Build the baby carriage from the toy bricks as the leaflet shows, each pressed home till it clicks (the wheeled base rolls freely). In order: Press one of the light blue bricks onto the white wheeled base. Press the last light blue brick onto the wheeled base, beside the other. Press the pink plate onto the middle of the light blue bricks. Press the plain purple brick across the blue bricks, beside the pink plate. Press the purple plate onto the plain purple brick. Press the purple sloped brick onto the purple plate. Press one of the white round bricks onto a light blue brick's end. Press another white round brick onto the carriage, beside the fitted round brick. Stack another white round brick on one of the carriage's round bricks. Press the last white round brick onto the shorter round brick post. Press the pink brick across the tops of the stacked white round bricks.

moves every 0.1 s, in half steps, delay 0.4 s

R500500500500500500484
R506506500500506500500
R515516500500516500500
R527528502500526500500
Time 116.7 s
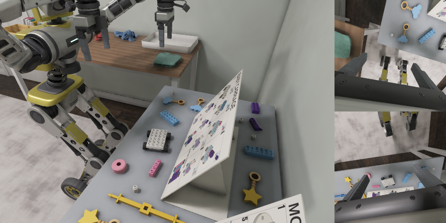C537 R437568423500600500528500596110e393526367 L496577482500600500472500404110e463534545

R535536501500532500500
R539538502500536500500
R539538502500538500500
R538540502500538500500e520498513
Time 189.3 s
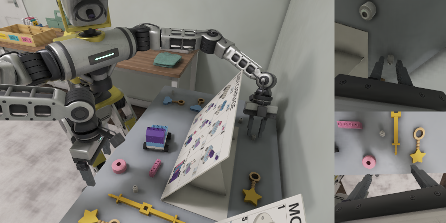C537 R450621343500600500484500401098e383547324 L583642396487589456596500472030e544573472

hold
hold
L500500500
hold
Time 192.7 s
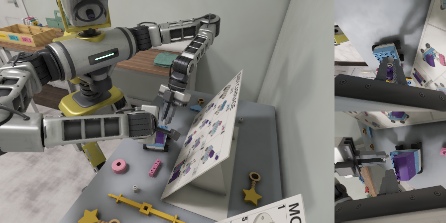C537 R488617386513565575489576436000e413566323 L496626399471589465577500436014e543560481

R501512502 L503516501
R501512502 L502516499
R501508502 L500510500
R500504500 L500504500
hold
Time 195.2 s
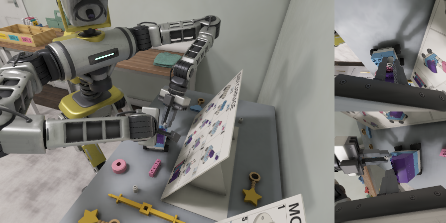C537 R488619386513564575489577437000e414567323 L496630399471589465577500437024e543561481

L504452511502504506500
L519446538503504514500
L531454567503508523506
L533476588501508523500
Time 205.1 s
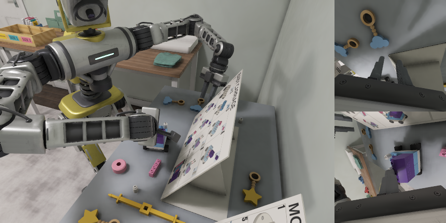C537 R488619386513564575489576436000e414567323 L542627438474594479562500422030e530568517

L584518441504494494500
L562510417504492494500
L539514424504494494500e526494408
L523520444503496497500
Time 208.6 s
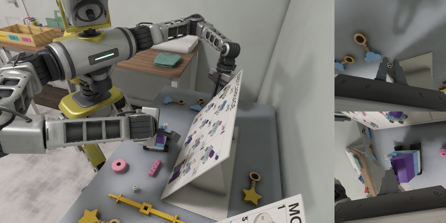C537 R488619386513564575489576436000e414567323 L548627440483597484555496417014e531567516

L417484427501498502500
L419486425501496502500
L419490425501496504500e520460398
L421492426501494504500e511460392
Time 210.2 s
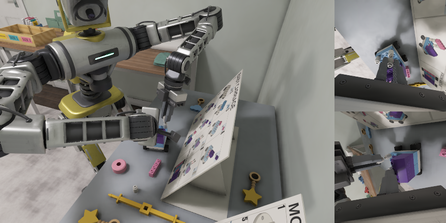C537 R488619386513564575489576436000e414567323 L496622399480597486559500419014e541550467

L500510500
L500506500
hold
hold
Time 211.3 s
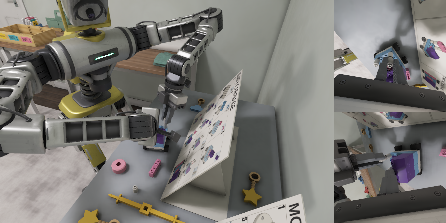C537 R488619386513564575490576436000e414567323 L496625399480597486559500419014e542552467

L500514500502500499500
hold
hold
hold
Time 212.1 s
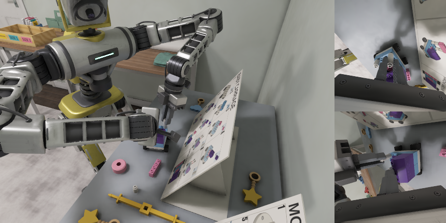C537 R488619386513564575489576436000e414567323 L496626399481597486559500419014e542552466

R431470446479500502500 L500494500
R421478437477500503500 L499472496500502500500
R419484435475500503500 L496452491499508498500
R418486434475498503500 L480446467500520494500
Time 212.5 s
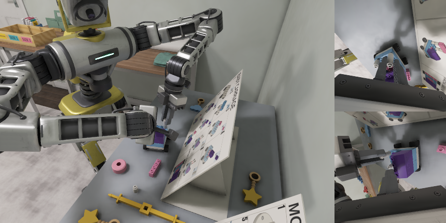C537 R485616384512567574490574434000e411565322 L496626399481597486559500419024e542552466

R418488434474498506500 L464454437500530489500e474464418
R415488432472500507500 L458476416499534487500e464474394
R414484435472500505500 L458494409499534487506e458490390
R413480442470500505500 L461508408500534489500e454506394
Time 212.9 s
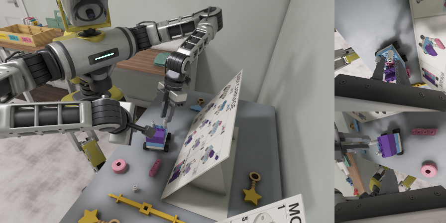C537 R469611371512578561489562423000e393557321 L496621398481597487557500418024e541550466

R411476449469500508500 L465516406500536489500e449518398
R410464463469500508500 L469524405501536491500e443522404
R413454481466500507500 L469528407501534491500e439530410
R423444507466500507500 L472536408503534490500e432538415
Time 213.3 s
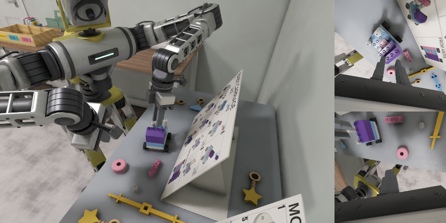C537 R451607357509589544487545412000e374555323 L487615382487599491535496406030e534545446

R438438527467500509500 L473542410503536490500
R452448530473500508500 L476552417501536491500
R466462522481500506500 L479560426501534491500
R481480512490500502500 L488560447502528493500
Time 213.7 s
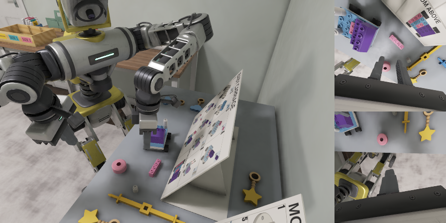C537 R431600349505597522485522404000e358557329 L480619361492600495509496400030e522550424

R493494505496500501500 L495552470502520495500
L500530489500512496500
L501510497499504498500
hold
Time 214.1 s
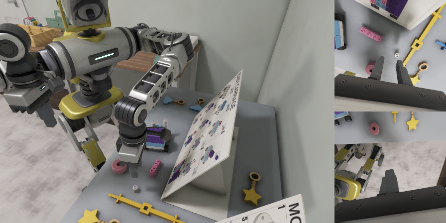C537 R420589354501600501484501401000e354555332 L474630344497600499482499402030e505561409

hold
L502520499
L502538499
L500538500
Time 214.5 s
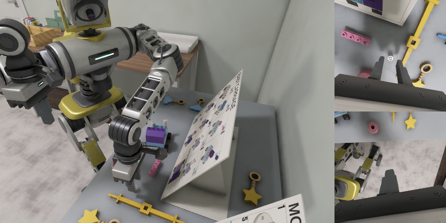C537 R420588354500600499484499401000e354554332 L473637340500600501472500404030e499566405

L500526500
L500514500
L500504500
hold
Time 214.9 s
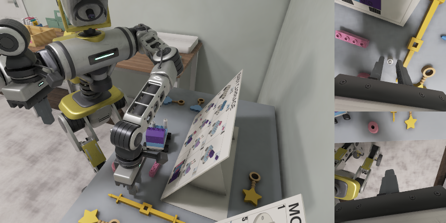C537 R420588354500600500484500401000e354554332 L473642339500600500472500404030e498569405

L500500500500500500470
hold
hold
hold
hold
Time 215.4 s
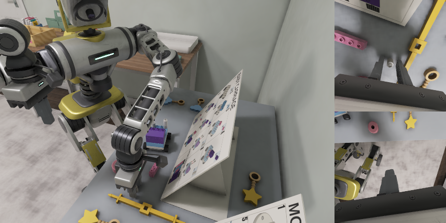C537 R420588354500600500484500401000e354554332 L473644340500600500472500404030e498571405

hold
L500472506500506500500
L501444514500512500500
L504426537498518501500
L506422560500524500500
L509426578500526500500
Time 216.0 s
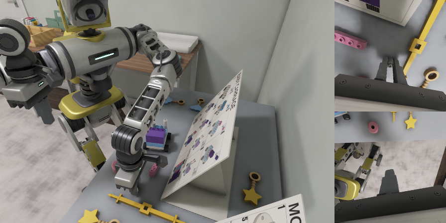C537 R420588354500600500484500401000e354554332 L473644340500600500472500404014e498571405

R504500500502500499500 L509436589502528499500
R529504508508500499500 L512446596502528499500
R556512517517500500500e540470486 L516456599502526499500e557454568
R582518523525500499500 L520466604503526501500
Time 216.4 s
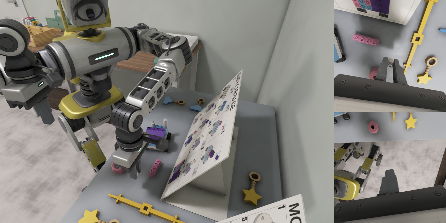C537 R420588354500600500484500401000e354554332 L474630347500600499460499408014e507560410

R597524528530500495500 L520474606503528501500
R604528530534500493500 L523488607502528499500
R605532527534500493500 L525504606502526499500
R605536525534500493500e584502479 L524524594504526500500
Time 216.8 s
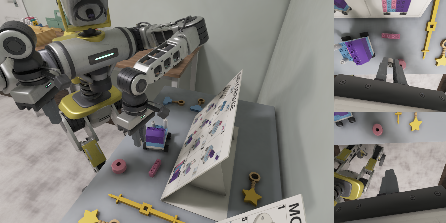C537 R428590357501600509484509402000e363549329 L477617370501600499440499420014e523547428

R605540525534500493500e586512483 L522540577504524500500
R602542524534500493500e585524486 L512542547503516501500
R598542530534500493500 L503532518
R594540542534502493500 L499516503
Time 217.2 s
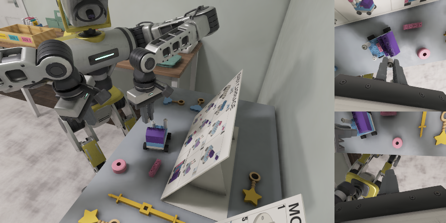C537 R448595362504595530484530406000e377547325 L481615390501600499427499432014e532545441

R587538558534502493500
R574536572533500491500 L500502500
R558536576531500492500
R536532552523502493500
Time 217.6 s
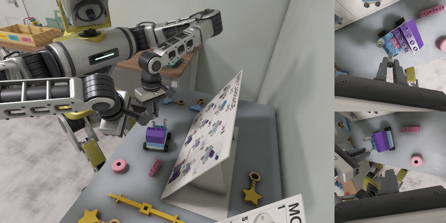C537 R469604368507585553486553416000e396552322 L484622401500600500419500441014e536550448

R517528526514502497500
R506516509
R501506504
hold
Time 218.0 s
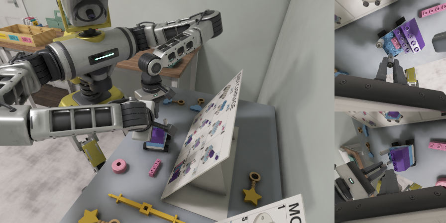C537 R486613382510569572489572432000e412564322 L484623401500600500419500441014e536550447

hold
R499506498 L499500498500502500500
R499512498 L499502498
R499512498 L499508498
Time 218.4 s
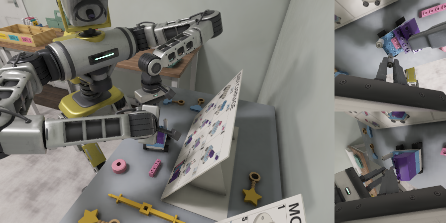C537 R488617386512564576489576436000e414568323 L484623401500600500419500441014e536550447

R499508498 L501514497
L500514500
L500510500
hold
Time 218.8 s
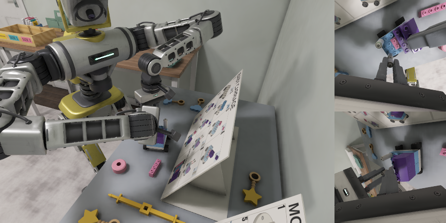C537 R488618386512564576489576436000e414569323 L484623401500600500419500442014e536550447

hold
hold
hold
R500502500
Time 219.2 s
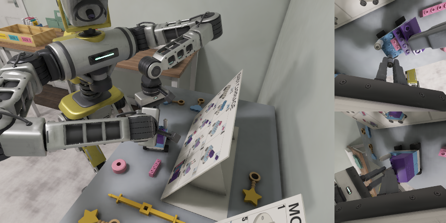C537 R488619385512564576489577437000e413569323 L484626401500600500419500442014e536552446

L499502503
hold
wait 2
R500502500500500500500 L498508501
L498512501e499498496
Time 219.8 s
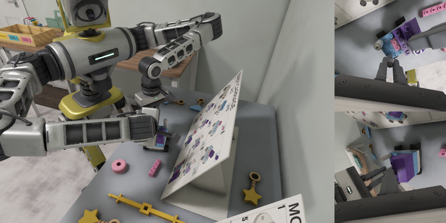C537 R488619385512564576489577437000e414569323 L484626401500600500419500442014e536552446

L498510501
hold
hold
R495484483494500500500 L500504500
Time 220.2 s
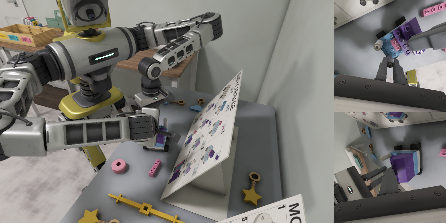C537 R488619386512564576490577437000e414570323 L484627401500600500419500442014e536552446

R489468461486500501500e484456498 L500502500500498500510
R483474429477500503500 L498500501
R472492403472500505500 L500496500
R461502391470500505500 L499476498500498500500
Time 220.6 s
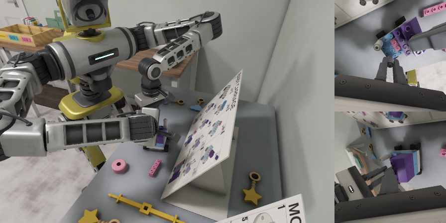C537 R487619385512564576489576436000e413570323 L484627401500600500419500442014e536551446

R452506394470500505500 L499458498500492500500
R438502404469500504500 L502456495500480500500
R426498411467498504500 L503462490500468500500
R416494419468498506500e426474503 L504468483500464500500
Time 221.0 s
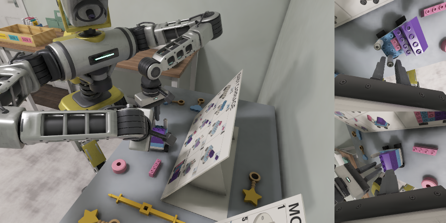C537 R483615368511577563488564424000e408561322 L484626401500600500419500441024e536551446

R409490428466500507500e419476508 L506474476500464500506
R407486434466500507500e416486512 L507482469500462500500
R406482436466500507500e418494515 L508488465500462500500
R405476439466500507500e417500520 L509494464500462500500
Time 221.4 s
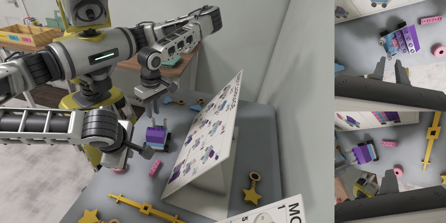C537 R466614345507591541486541410000e390555321 L485616399500600500433500425024e535545448

R407472444466500507500 L507496463500462500500
R423472457472500507500 L502496462500464500500
R443478471480500504500 L500496463500464500500
R471488486488500503500 L498496462499462498500
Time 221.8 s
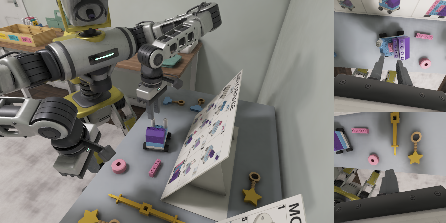C537 R448611333504598519485520403000e376554323 L486613392500600500454500411030e533544446

R491496495 L494494464499462498500
L492496462500464500500e479488474
L492502464498464501500
L495510465498462501500
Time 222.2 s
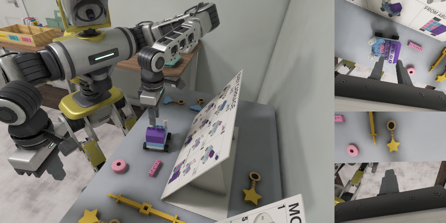C537 R433606324501600501484501401000e361556328 L487612384500600501481501402030e531543441

L498518467500462500500
L500522468500464500500
L502524471500464500500
L505526474498462501500
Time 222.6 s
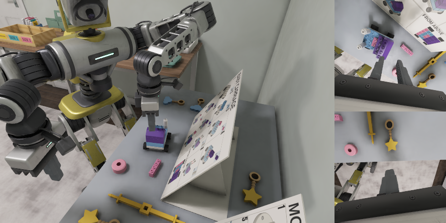C537 R433606324500600500484500401000e361556328 L485612376500600500509500400030e526541434

L505528474497462499500
L506530476499464498500
L504530477500464500500
L505532479500462500500
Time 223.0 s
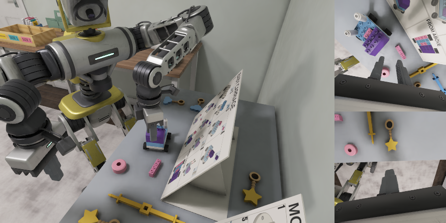C537 R433606324500600500484500401000e361556328 L485617370500600501537501407030e523543429

L505532481500462500500
L505532481498464501500
L504534483498464501500e488510485
L503536486500464500500
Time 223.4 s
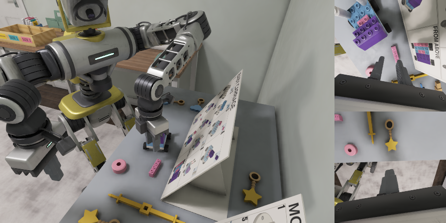C537 R433606324500600500484500401000e361556328 L486624365500600501562500421030e521547425

L503534490499464498500
L500528496500470500500
L501520497500478500500
L499512498
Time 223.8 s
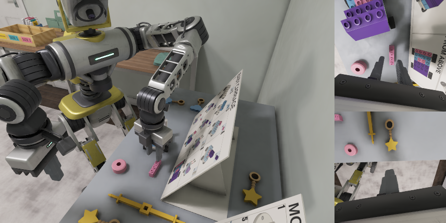C537 R433606324500600500484500401000e361557328 L487632360500600500583500444030e517551420

hold
L500500500500500500500
hold
L502502499
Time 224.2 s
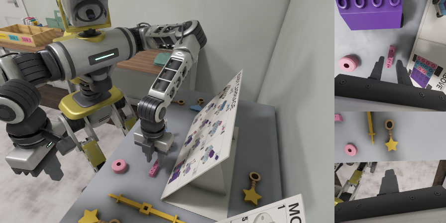C537 R433606324500600500484500401000e361557328 L487637360500600500591500459030e517552419

L503520501
L501540502
L500540500
L500528500
L500514500
hold
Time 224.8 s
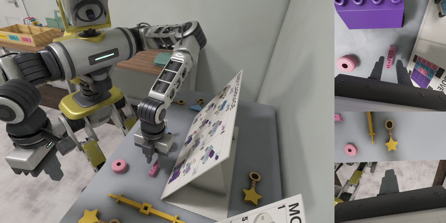C537 R433606324500600500484500401000e361557328 L488639360500600500591500459030e517554418

hold
L500500500500500500470
hold
hold
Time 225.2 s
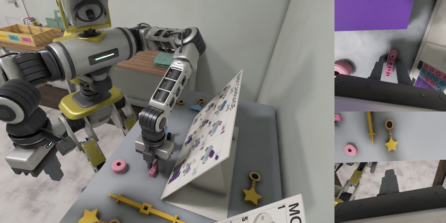C537 R433606324500600500484500401000e361557328 L488645360500600500591500459030e516558417

hold
hold
hold
L500486500500506500500
